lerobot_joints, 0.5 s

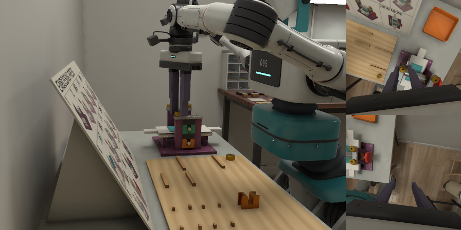R joints 153 70 -119 118 -57 108 -132, 314 -326 991, 0 0 -100, 1 -100 0, 60. L joints 111 18 -90 96 -69 94 -72, 407 27 925, 0 -1 -100, 48 -88 0, 31. Torso joints 219. Base. Camera 602 976 1122, -18 -96 -21, -98 18 2
{"right_j1.pos": 152.7, "right_j2.pos": 70.2, "right_j3.pos": -118.6, "right_j4.pos": 118.5, "right_j5.pos": -57.3, "right_j6.pos": 107.9, "right_j7.pos": -132.1, "right_grip.pos": 47, "left_j1.pos": 111.4, "left_j2.pos": 18.0, "left_j3.pos": -90.0, "left_j4.pos": 95.8, "left_j5.pos": -68.8, "left_j6.pos": 94.2, "left_j7.pos": -72.5, "left_grip.pos": 24, "t1.pos": 219.2, "forward.pos": 0.0, "left.pos": 0.0, "turn_left.pos": 0.0}

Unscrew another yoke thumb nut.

{"right_j1.pos": 152.7, "right_j2.pos": 70.1, "right_j3.pos": -118.6, "right_j4.pos": 118.4, "right_j5.pos": -57.3, "right_j6.pos": 107.9, "right_j7.pos": -132.1, "right_grip.pos": 47, "left_j1.pos": 105.9, "left_j2.pos": 17.6, "left_j3.pos": -83.2, "left_j4.pos": 95.9, "left_j5.pos": -73.6, "left_j6.pos": 99.5, "left_j7.pos": -138.7, "left_grip.pos": 24, "t1.pos": 218.8, "forward.pos": 0.1, "left.pos": 0.0, "turn_left.pos": 0.0}
